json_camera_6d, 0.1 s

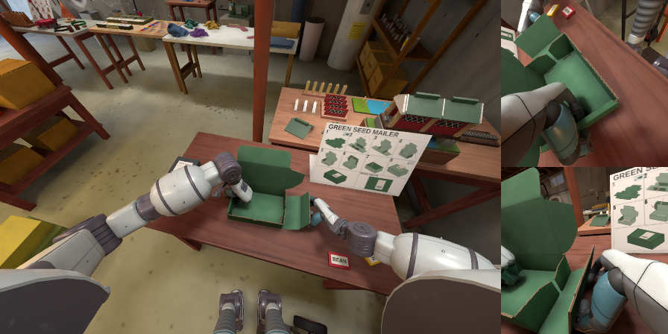R 218 205 751, -66 33 67, 18 -80 57, 23, tips 24 28 133, 25 89 135, 9 54 93. L -77 154 788, -42 42 81, -89 -39 -25, 3, tips 25 -38 133, 28 -67 131, 8 -56 78. Base. Head 0 54. Camera 743, 0 -59 -81
{"right": {"position": [0.218, 0.205, 0.751], "rotation": [-0.727, -0.499, -0.472, 0.177, -0.800, 0.573], "gripper": 0.023, "thumb": [0.024, 0.028, 0.133], "index": [0.025, 0.089, 0.135], "middle": [0.009, 0.054, 0.093]}, "left": {"position": [-0.077, 0.154, 0.788], "rotation": [-0.208, 0.820, -0.533, -0.885, -0.390, -0.255], "gripper": 0.003, "thumb": [0.025, -0.038, 0.133], "index": [0.028, -0.067, 0.131], "middle": [0.008, -0.056, 0.078]}, "base": [0.000, 0.000, 0.000], "head": [0.000, 0.942]}

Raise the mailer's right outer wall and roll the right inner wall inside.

{"right": {"position": [0.211, 0.196, 0.740], "rotation": [-0.734, -0.461, -0.499, 0.139, -0.821, 0.554], "gripper": 0.024, "thumb": [0.024, 0.028, 0.133], "index": [0.025, 0.089, 0.135], "middle": [0.009, 0.054, 0.093]}, "left": {"position": [-0.077, 0.158, 0.792], "rotation": [-0.207, 0.819, -0.535, -0.879, -0.396, -0.265], "gripper": 0.000, "thumb": [0.027, -0.062, 0.122], "index": [0.031, -0.052, 0.124], "middle": [0.008, -0.055, 0.079]}, "base": [0.000, 0.000, 0.000], "head": [0.000, 0.942]}
